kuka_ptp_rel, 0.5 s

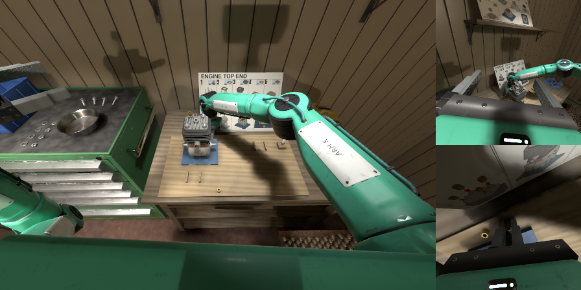R joints 84 -8 -119 40 -66 71 57, 693 69 25, -11 2 -99, -22 -98 0, 12. L joints 26 33 44 140 -89 91 -4, 415 352 481, 79 -61 -7, -61 -78 -10, 110. Torso joints 656. Base. Head 2 50. Camera 131 6 642, 64 3 -77, 4 -100 0

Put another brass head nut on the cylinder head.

R: PTP_REL {A1 1.93, A2 0.69, A3 0.63, A4 1.58, A5 0.38, A6 1.08, A7 0.61}
R: GRIP(0.5)
L: PTP_REL {A1 -0.01, A2 0.02, A3 0.20, A4 0.13, A5 0.17, A6 0.06, A7 0.10}
